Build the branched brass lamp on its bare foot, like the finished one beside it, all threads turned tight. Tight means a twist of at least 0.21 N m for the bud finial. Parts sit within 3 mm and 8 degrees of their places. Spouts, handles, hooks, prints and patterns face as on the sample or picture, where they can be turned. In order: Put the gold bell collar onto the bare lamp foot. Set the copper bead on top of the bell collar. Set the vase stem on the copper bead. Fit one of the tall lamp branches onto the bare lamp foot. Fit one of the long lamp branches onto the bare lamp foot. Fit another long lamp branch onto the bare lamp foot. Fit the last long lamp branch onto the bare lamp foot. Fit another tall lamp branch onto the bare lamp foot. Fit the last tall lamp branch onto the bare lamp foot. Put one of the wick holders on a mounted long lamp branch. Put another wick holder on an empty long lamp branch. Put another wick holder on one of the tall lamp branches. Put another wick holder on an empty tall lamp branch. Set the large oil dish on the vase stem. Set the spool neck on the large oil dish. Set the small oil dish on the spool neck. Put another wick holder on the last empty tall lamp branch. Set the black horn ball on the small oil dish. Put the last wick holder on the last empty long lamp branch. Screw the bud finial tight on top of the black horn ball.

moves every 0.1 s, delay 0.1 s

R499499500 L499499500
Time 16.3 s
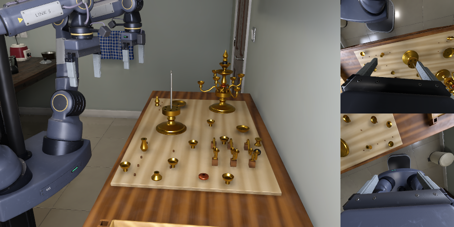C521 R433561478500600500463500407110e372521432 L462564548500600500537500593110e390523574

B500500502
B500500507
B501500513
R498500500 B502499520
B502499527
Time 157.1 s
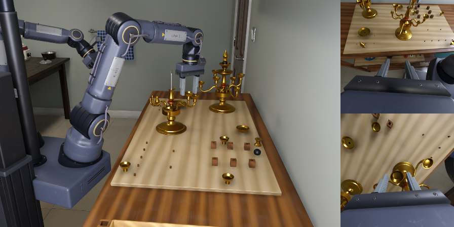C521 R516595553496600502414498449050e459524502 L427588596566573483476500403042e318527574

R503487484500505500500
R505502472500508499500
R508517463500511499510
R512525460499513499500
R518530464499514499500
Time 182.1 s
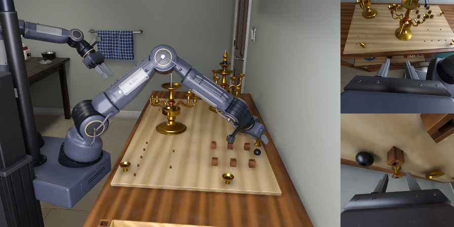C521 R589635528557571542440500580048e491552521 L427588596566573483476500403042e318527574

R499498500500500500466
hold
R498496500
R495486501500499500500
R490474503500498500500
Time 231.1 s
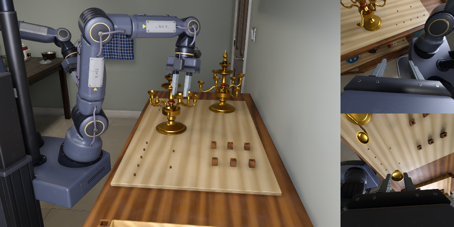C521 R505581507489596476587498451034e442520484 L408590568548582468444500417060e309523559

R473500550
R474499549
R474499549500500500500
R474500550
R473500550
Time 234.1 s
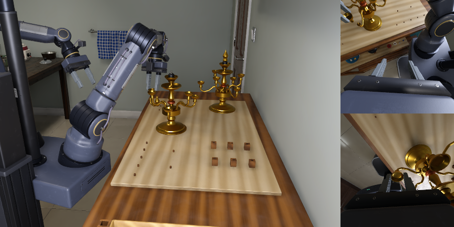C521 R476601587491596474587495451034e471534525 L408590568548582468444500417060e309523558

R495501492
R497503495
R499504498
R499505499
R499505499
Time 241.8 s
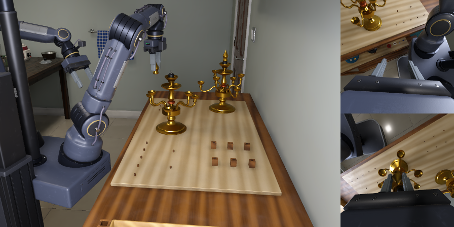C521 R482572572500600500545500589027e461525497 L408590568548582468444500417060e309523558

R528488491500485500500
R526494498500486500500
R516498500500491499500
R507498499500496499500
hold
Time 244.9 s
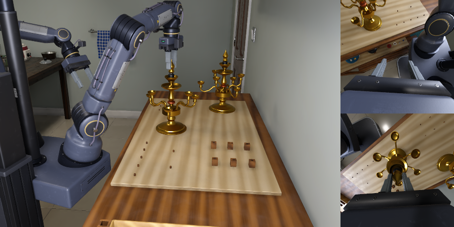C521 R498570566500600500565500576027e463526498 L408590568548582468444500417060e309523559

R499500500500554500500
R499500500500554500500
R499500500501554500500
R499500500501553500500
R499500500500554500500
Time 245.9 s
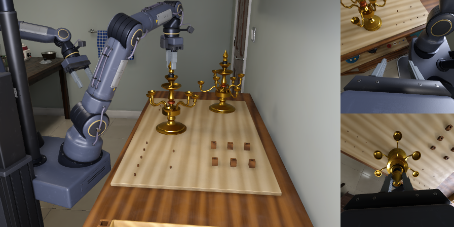C521 R498570566500600500542500409027e461525499 L408590568548582468444500417060e309523559

R499500500500554500500
R499500500501554500500e501501498
R499500500501553500500
R499500500500552500500
R499500500500554500500
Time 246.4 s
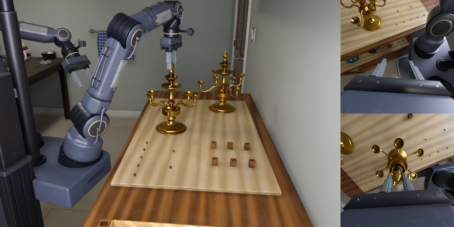C521 R498570566500600500448500415027e461525499 L408590568548582468444500417060e309523558

R499500500501554500500
R499500500501554500500
R499500500500554500500
R499500500500549500500
R499500500500531500500
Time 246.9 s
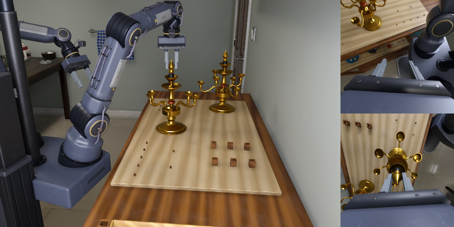C521 R498571566500600500400500499027e460524499 L408590568548582468444500417060e309523558

hold
hold
hold
R499501500500500500510
hold
hold
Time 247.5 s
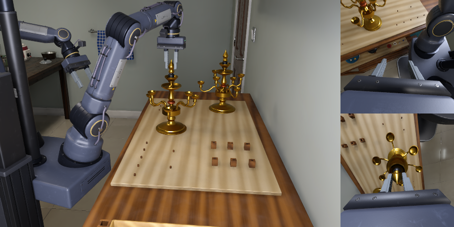C521 R498571566500600500403500526027e460524499 L408590568548582468444500417060e309523558

hold
R499500499
hold
R499499498500488499500
R499499499500466499500
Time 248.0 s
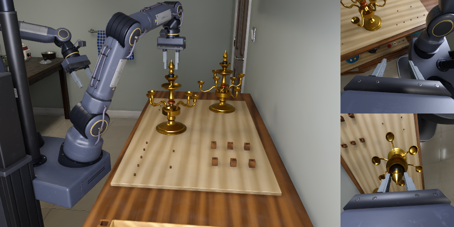C521 R498571567500600500403500526037e460524499 L408590568548582468444500417060e309523558

R499499499500451500500
R499499499500446500500
R499499499500444500500
R499499499500445500500
R499499499500446500500
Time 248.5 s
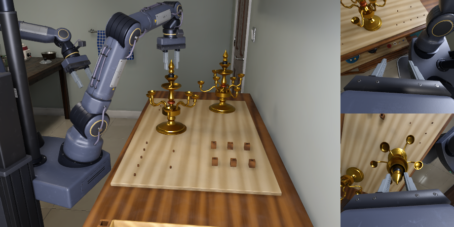C521 R498571566500600500417500445037e460524499 L408590568548582468444500417060e309523558

R499499499500444500500
R499499499500444500500
R499499499500445500500
R499499499500445500500e505502499
R499500499500445500500
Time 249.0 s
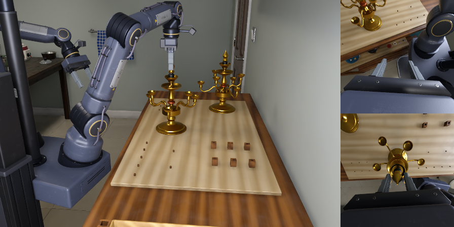C521 R498571566500600500504500400037e460525499 L408590568548582468444500417060e309523558

R499500499500446500500
R499499500500444500500
R499499499500444500500
R499499499500445499500
R499499499500445499500
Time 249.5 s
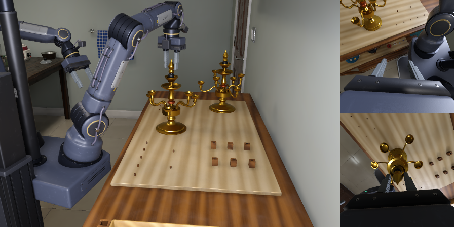C521 R498571566499600500588501452037e462525498 L408590568548582468444500417060e309523558

R499499499500444500500
R499500499500444500500
R499499499500444500500
R499499499500444499500
R499499499500445499500e504502498
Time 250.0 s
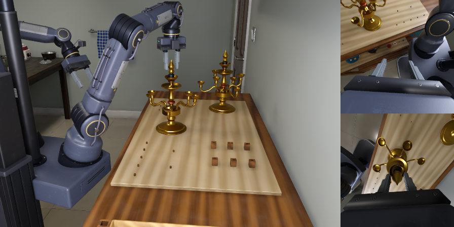C521 R498571566500600500581500559037e463526498 L408590568548582468444500417060e309523558

R499499499500445500500
R499499499500446500500
R499499499500445500500
R499499499500445500500
R499500499500457500500
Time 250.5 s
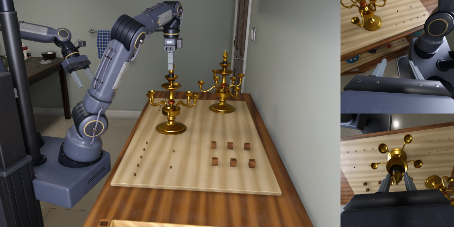C521 R498571566500600500502500600037e464526497 L408590568548582468444500417060e309523558

R499500499500479500500
hold
hold
R499499499500500500463
hold
hold
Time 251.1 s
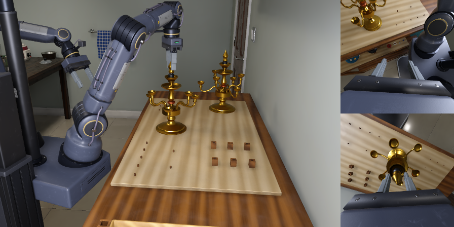C521 R498571566500600500463500593037e464526497 L408590568548582468444500417060e309523558

hold
hold
hold
R499499499500513500500
R499499499500535500500
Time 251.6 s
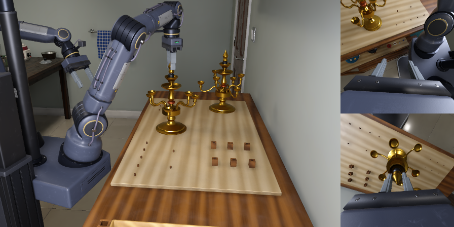C521 R498571566500600500465500594027e464526497 L408590568548582468444500417060e309523558

R499499499500550499500
R499499499500555499500
R499499499500554500500
R499499499500556500500
R499499499500555500500
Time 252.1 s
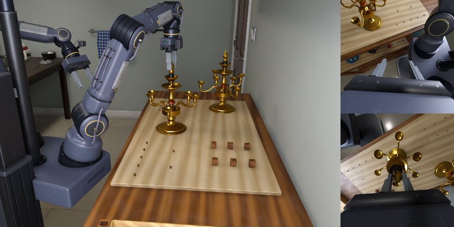C521 R498571566500600499553501584027e463526498 L408590568548582468444500417060e309523558

R499499499500556500500
R498499499500555500500
R498499499500555500500
R498499499500556500500
R499499499500555500500
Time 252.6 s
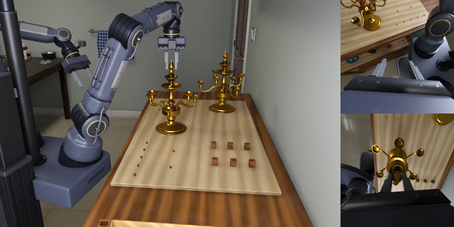C521 R498571566500600500600500497027e462525498 L408590568548582468444500417060e309523558

R499499499500554500500e502501500
R499499499500556500500
R499499499500556500500
R498499499500555500500
R498499499500554500500
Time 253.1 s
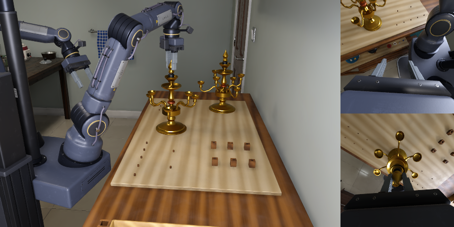C521 R498571566499600500549500413027e462525498 L408590568548582468444500417060e309523558

R499499500500555500500
R499499499500556500500
R499499499500556500500
R499499499500556500500
R499499499500555500500
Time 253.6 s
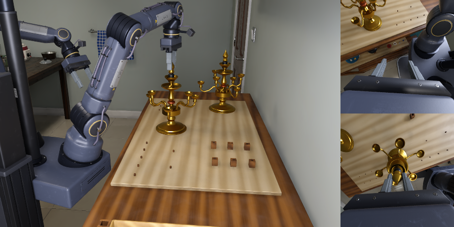C521 R498571566500600500451500413027e461525499 L408590568548582468444500417060e309523558

R499499499500555500500
R499499499500555500500
R499499499500556500500
R499499499500556500500
R499499499500543500500
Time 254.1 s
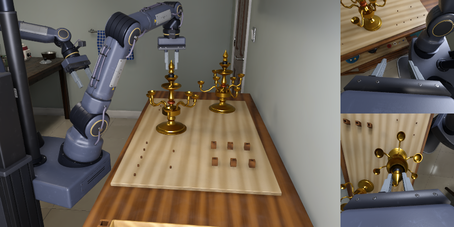C521 R498571566500600500400500497027e460524499 L408590568548582468444500417060e309523558

R499499499500522500500
hold
hold
R499499499500500500510
hold
hold
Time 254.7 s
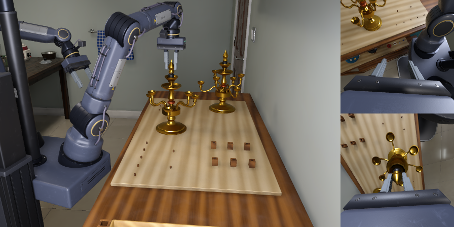C521 R498571566500600500403500526027e459524499 L408590568548582468444500417060e309523558

hold
R499499500500496500500
R499499500500477500500
R498500499500456500500
R498500499500447500500
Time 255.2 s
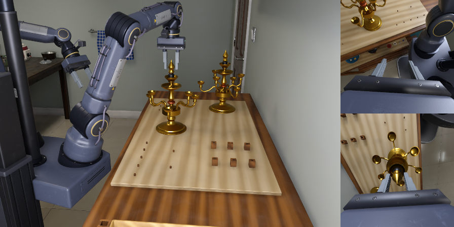C521 R498571566500600500401500512037e460524499 L408590568548582468444500417060e309523558

R499499499500445500500e504502498
R500499499500445500500
R500499499500445500500
R498499499500444500500
R498499499500445500500
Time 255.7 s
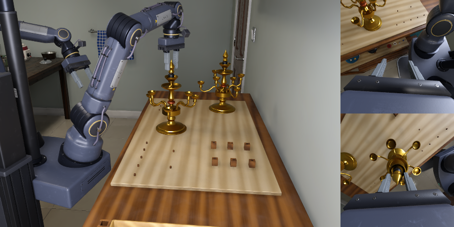C521 R498571566500600500437500422037e461525499 L408590568548582468444500417060e309523558

R499499499500444500500
R500500499500445500500
R499500499500445500500
R499499499500444500500
R499499499500444500500
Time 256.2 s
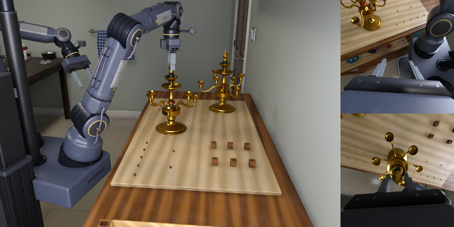C521 R498571566500600500534500406037e461525498 L408590568548582468444500417060e309523558

R499499499500445500500
R499499499500445500500
R499499500500444500500
R499500500500444500500e504502498
R499500499500445499500
